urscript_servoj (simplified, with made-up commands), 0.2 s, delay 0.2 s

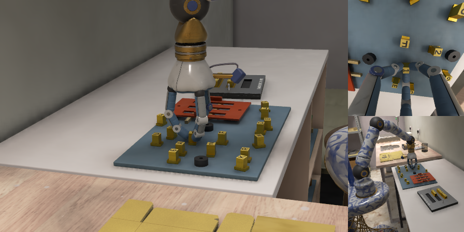R joints -29 27 -2 99 1 54 -44, 476 213 33, 0 0 -100, 34 94 0, 13, tips 0 -15 146, 13 8 146, -12 7 146. Torso joints 461. Base. Camera 165 1185 395, 32 -90 -31, -94 -33 -3
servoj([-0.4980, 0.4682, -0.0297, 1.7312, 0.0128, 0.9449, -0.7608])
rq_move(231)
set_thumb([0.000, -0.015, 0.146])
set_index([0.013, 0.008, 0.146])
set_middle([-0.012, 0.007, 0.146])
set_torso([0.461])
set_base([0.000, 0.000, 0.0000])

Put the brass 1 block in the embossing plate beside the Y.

servoj([-0.4945, 0.4408, -0.0290, 1.7181, 0.0141, 0.9818, -0.7599])
rq_move(255)
set_thumb([0.000, -0.009, 0.144])
set_index([0.008, 0.005, 0.143])
set_middle([-0.008, 0.005, 0.143])
set_base([0.000, 0.000, -0.0001])
